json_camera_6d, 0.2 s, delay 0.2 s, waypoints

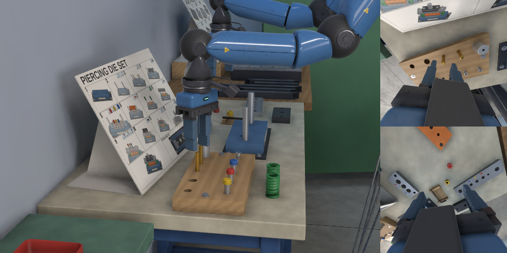R 100 -186 1891, 1 96 28, 58 -24 78, 94. L 17 37 1329, 1 96 28, 65 -22 73, 36. Base. Camera 513, -1 -96 -28
{"right": {"position": [0.100, -0.186, 1.891], "rotation": [-0.816, -0.158, 0.556, 0.578, -0.236, 0.781], "gripper": 0.094}, "left": {"position": [0.017, 0.037, 1.329], "rotation": [-0.761, -0.176, 0.624, 0.648, -0.221, 0.729], "gripper": 0.036}, "base": [0.000, 0.000, 0.000]}

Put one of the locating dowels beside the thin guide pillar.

{"right": {"position": [0.099, -0.186, 1.891], "rotation": [-0.816, -0.158, 0.556, 0.578, -0.236, 0.781], "gripper": 0.094}, "left": {"position": [0.016, 0.047, 1.333], "rotation": [-0.761, -0.176, 0.625, 0.649, -0.221, 0.728], "gripper": 0.036}, "base": [0.000, 0.000, 0.000]}
